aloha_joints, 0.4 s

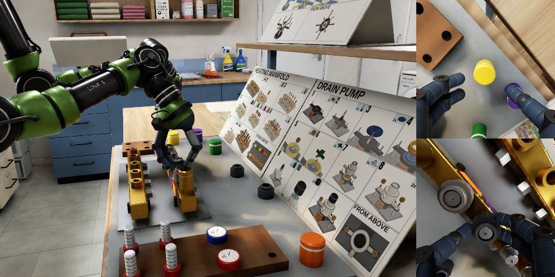R joints -33 10 96 -36 -89 -117, 509 -16 89, 0 1 -100, -83 56 1, 28, tips 0 -24 144, 12 21 146, -12 22 146. L joints 12 8 101 -18 -74 -153, 554 359 108, 0 0 -100, 76 65 0, 54, tips 0 36 145, 12 -35 146, -12 -35 146. Torso joints 736. Base. Camera 404 -755 377, 23 93 -30, 97 -25 -2
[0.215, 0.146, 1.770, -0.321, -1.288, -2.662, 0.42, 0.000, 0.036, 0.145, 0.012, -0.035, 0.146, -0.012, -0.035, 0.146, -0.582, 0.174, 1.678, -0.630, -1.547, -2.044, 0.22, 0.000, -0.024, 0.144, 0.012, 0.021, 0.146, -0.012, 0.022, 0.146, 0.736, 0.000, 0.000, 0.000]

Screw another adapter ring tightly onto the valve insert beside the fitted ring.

[0.215, 0.146, 1.768, -0.321, -1.288, -2.662, 0.43, 0.000, 0.035, 0.145, 0.012, -0.035, 0.146, -0.012, -0.035, 0.146, -0.597, 0.256, 1.569, -0.725, -1.798, -1.691, 0.10, 0.000, -0.004, 0.137, 0.012, 0.005, 0.141, -0.012, 0.004, 0.140, 0.736, 0.000, 0.000, 0.000]
